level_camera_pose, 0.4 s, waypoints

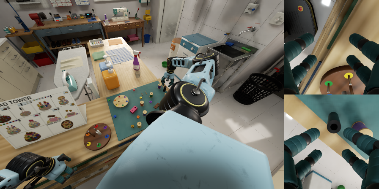R 222 599 617, 0 100 0, -94 0 35, 32, tips 19 -24 131, 19 24 131, -19 24 131, -19 -24 131. L -376 609 16, 0 100 0, -78 1 62, 48, tips 19 32 131, 19 -32 131, -19 -32 131, -19 32 131. Base. Head -60 50. Camera 685, 0 77 63, 100 0 0
R556650404500600500406500535032t500500500i500500500m500500500r500500500 L406652254500600500422501562048t500500500i500500500m500500500r500500500 B500500500 E500500

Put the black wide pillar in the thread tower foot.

R555656404500600500406500535032 L406652254500600500422500562048r500501500
